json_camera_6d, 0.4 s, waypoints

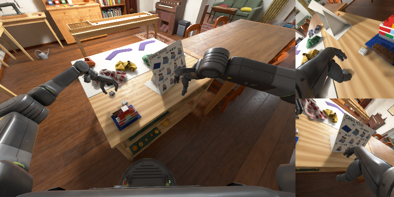R 169 -61 520, 0 64 77, -19 -76 62, 76, tips 15 2 125, 24 93 126, 6 92 125, -10 40 66, -22 39 60. L -262 -55 700, 6 72 69, -88 37 -30, 54, tips 15 -12 124, 24 -81 125, 6 -81 125, -10 -40 66, -21 -39 60. Base. Head -1 48. Camera 586, 0 -64 -77
{"right": {"position": [0.169, -0.061, 0.520], "rotation": [-0.982, 0.146, -0.120, -0.190, -0.758, 0.624], "gripper": 0.076, "thumb": [0.015, 0.002, 0.125], "index": [0.024, 0.093, 0.126], "middle": [0.006, 0.092, 0.125], "ring": [-0.010, 0.040, 0.066], "little": [-0.022, 0.039, 0.060]}, "left": {"position": [-0.262, -0.055, 0.700], "rotation": [0.471, 0.589, -0.657, -0.880, 0.366, -0.303], "gripper": 0.054, "thumb": [0.015, -0.012, 0.124], "index": [0.024, -0.081, 0.125], "middle": [0.006, -0.081, 0.125], "ring": [-0.010, -0.040, 0.066], "little": [-0.021, -0.039, 0.060]}, "base": [0.000, 0.000, 0.000], "head": [-0.019, 0.831]}

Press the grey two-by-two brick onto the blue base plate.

{"right": {"position": [0.169, -0.061, 0.520], "rotation": [-0.982, 0.146, -0.121, -0.190, -0.757, 0.625], "gripper": 0.076, "thumb": [0.015, 0.002, 0.125], "index": [0.023, 0.092, 0.125], "middle": [0.006, 0.092, 0.125], "ring": [-0.010, 0.040, 0.067], "little": [-0.021, 0.039, 0.060]}, "left": {"position": [-0.280, -0.079, 0.720], "rotation": [0.746, 0.392, -0.538, -0.654, 0.585, -0.481], "gripper": 0.054, "thumb": [0.015, -0.012, 0.124], "index": [0.024, -0.081, 0.125], "middle": [0.006, -0.081, 0.125], "ring": [-0.010, -0.040, 0.066], "little": [-0.022, -0.039, 0.059]}, "base": [0.000, 0.000, 0.000], "head": [-0.022, 0.830]}
